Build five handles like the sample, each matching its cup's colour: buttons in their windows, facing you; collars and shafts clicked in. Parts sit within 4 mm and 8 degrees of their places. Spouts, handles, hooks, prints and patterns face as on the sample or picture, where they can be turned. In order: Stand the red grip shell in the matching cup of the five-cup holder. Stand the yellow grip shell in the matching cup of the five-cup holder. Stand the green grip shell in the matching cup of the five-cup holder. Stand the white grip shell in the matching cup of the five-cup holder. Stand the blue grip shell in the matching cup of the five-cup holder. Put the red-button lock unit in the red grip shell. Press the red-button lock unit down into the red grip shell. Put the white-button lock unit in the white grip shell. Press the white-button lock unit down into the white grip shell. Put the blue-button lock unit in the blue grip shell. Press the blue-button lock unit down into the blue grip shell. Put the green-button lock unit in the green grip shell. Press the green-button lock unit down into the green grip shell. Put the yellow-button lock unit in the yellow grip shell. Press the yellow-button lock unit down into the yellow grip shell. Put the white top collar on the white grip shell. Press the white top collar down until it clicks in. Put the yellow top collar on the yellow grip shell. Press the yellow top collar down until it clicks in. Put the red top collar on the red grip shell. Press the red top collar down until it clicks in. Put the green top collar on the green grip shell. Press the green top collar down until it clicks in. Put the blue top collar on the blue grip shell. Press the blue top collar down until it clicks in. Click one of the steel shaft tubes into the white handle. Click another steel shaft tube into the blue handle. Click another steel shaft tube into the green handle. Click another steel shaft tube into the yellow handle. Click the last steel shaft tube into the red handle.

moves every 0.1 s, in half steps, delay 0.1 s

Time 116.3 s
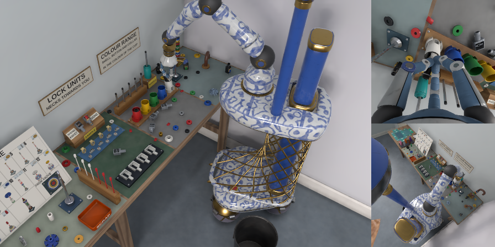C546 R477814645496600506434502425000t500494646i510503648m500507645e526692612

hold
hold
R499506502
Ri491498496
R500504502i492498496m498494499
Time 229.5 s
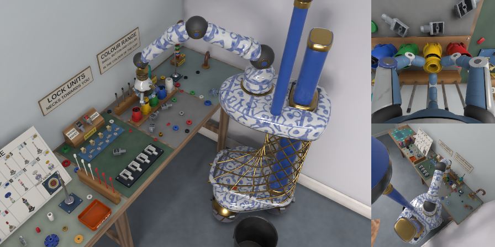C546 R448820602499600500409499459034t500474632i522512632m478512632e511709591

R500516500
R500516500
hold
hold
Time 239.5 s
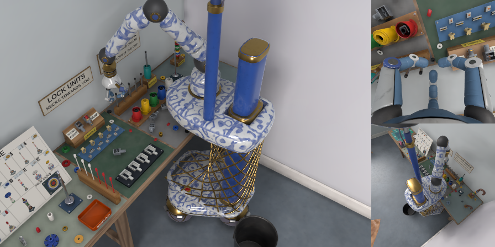C546 R411802582499600500401499485022t500481632i516510633m484510633e468681576

B505543499
B506547499
B506549499
B506549499
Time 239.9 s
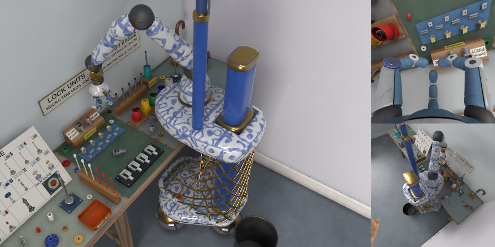C546 R397802567499600500401499485022t500481632i516510633m484510633e454681561

B506547499
B505543499
B504537499
B504531499
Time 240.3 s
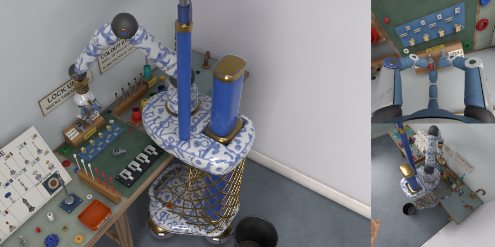C546 R384802554499600500401499485022t500481632i516510633m484510633e442681547

B503523500
B502514500
B500506500
B497505500
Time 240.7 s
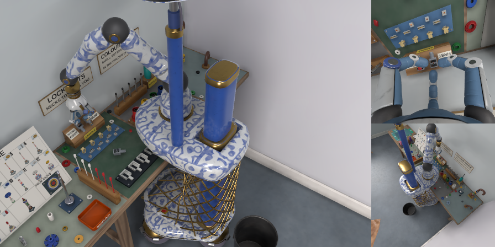C546 R379802549499600500401499485022t500481632i516510633m484510633e437681542

B492511500
B487520500
B483525500
B482528500
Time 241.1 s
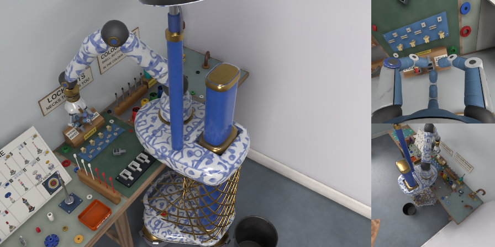C546 R379802540499600500401499485022t500481632i516510633m484510633e437681533

B482527500
B484524500
B488518500
B493511500
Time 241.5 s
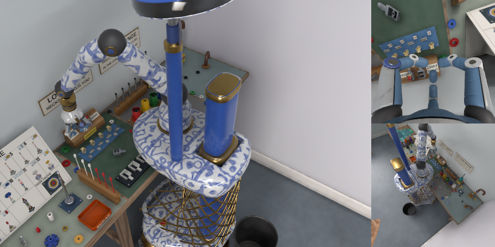C546 R379802528499600500401499485022t500481632i516510633m484510633e436681523

hold
hold
hold
hold
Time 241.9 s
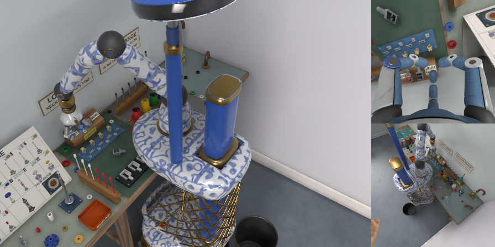C546 R379802526499600500401499485022t500481632i516510633m484510633e436681520

hold
hold
R498506499500502500500t500499500i501501499m499500500
R494514493500504500500t500493500i506503499m494503500
R483532490500510500500t500488500i511506500m489506500
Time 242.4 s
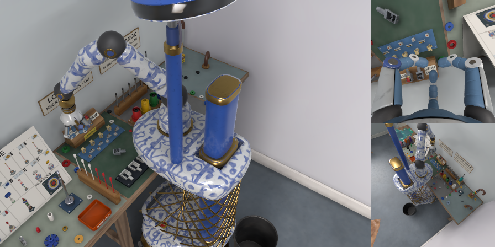C546 R379802526499600500401499486022t500481632i516510633m484510633e436682519

R469550489500518500500
R455562502500522500500
R446568517500524500500
R446572513498526500500
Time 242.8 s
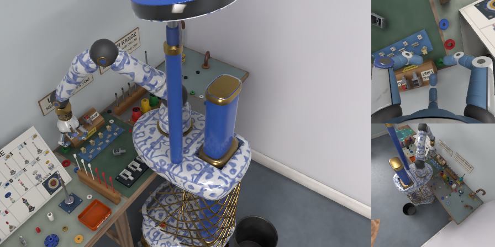C546 R372812525500600501400500497045t500469632i527515633m474515633e427690517

R452574499499526502500
R470568478500522502500
R485558463500518502500
R495544464500512502500
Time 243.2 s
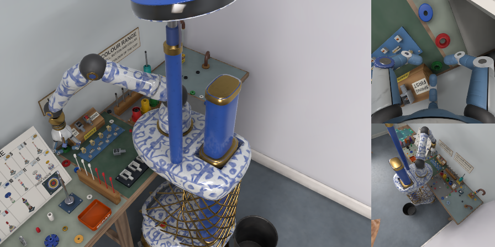C546 R362829523501600500402501517047t500469632i527516633m473516633e415707514

R500532473499508502500
R501520485
R501510496500502500500
R500502500
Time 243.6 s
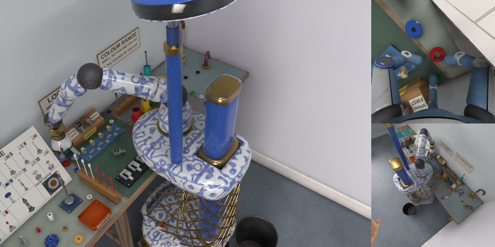C546 R362836518500600500403500523047t500469632i527516633m473516633e414711512

hold
hold
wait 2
R497506497
R492512494
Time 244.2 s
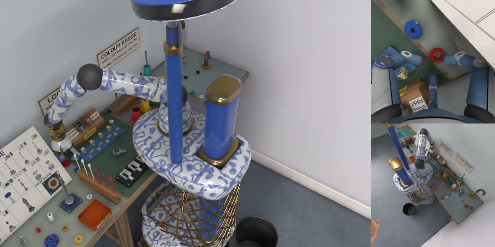C546 R362836518500600500403500523047t500469632i527516633m473516633e414711512

R490516494
R490518494
R495520497
R500520498
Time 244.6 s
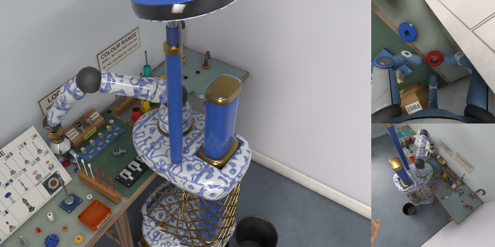C546 R360839517500600500403500523047t500469632i527516633m473516633e412714511

R500518500
R500516500
R500510500
R500506500
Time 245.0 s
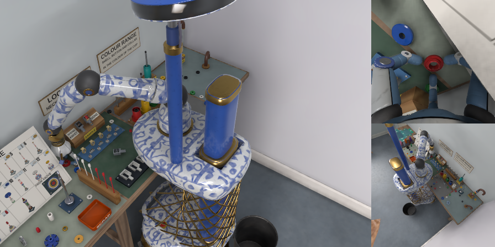C546 R360844517500600500403500523047t500469632i527516633m473516633e411718511

hold
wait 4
Rt500504500i496498500m504498500
hold
Ri496498500m504498500
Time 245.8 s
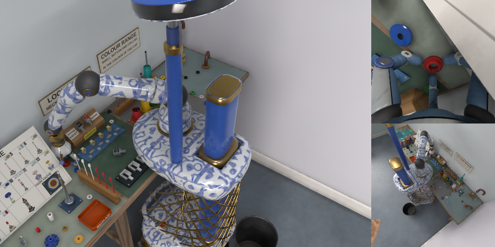C546 R360844517500600500403500523045t500469632i527515632m473515632e411718511

Rt500505500i496498500m504498500
Rt500505500i496498500m504498500
Rt500501500i499499500m504498500
Ri499499499m501499499
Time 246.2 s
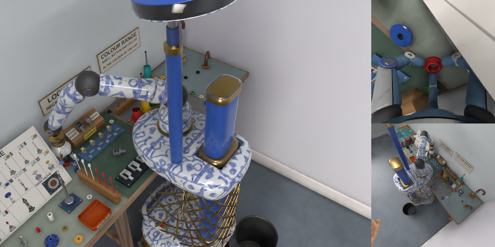C546 R360844517500600500403500523035t500475633i522513632m478513632e411718511

Rt500502499i496497498m503498498
R500500500m503498498
R500496500t500503499i495497498m504498498
R500482500
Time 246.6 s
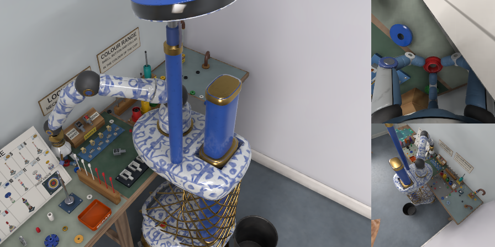C546 R360844517500600500403500523034t500474632i522512632m479512632e411718511

R502462501
R508440506500498500500
R518424516500494500500
R532422531500492500500
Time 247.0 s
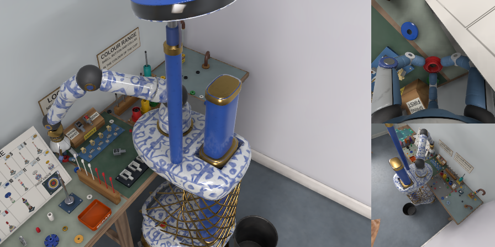C546 R362832518499600500402499521034t500474632i522512632m479512632e415708512

R548430546500488498500e541430523
R561444557500486498500
R569460564500484498500
R572474569501482498500
